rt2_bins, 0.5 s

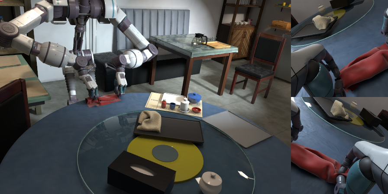R 598 -102 25, 1 10 -100, 100 7 2, 0, tips 24 48 134, 27 68 136, 9 56 79. L 597 78 18, 1 -15 -99, -100 -3 -1, 0, tips 25 -42 134, 28 -71 134, 9 -55 79. Base. Camera 2048 -608 794, -76 48 -43, 49 86 9

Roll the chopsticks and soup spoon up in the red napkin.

0 127 127 127 128 128 128 254 128 128 128 128 128 128 128 128 128 127 128 127 128 128 128 255 128 128 128 128 128 128 128 128 128 128 128 128
